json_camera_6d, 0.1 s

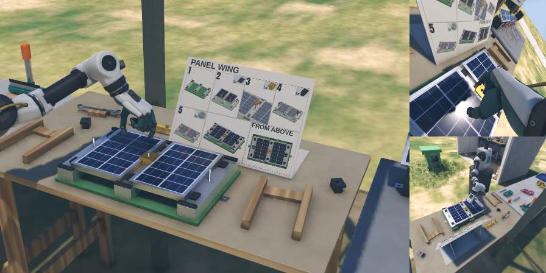R -195 -9 1486, -12 89 44, 98 17 -9, 42, tips 15 7 124, 15 84 125, 6 44 74, -10 40 66, -22 39 60. Base. Camera 811, 2 -88 -47
{"arm": {"position": [-0.195, -0.009, 1.486], "rotation": [0.151, -0.423, 0.893, 0.982, 0.170, -0.086], "gripper": 0.042, "thumb": [0.015, 0.007, 0.124], "index": [0.015, 0.084, 0.125], "middle": [0.006, 0.044, 0.074], "ring": [-0.010, 0.040, 0.066], "little": [-0.022, 0.039, 0.060]}, "base": [0.000, 0.000, 0.000]}

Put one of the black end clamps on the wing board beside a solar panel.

{"arm": {"position": [-0.215, -0.023, 1.513], "rotation": [-0.029, -0.426, 0.904, 0.986, 0.139, 0.097], "gripper": 0.035, "thumb": [0.015, 0.011, 0.124], "index": [0.015, 0.080, 0.125], "middle": [0.006, 0.044, 0.074], "ring": [-0.010, 0.040, 0.066], "little": [-0.021, 0.039, 0.060]}, "base": [0.000, 0.000, 0.000]}
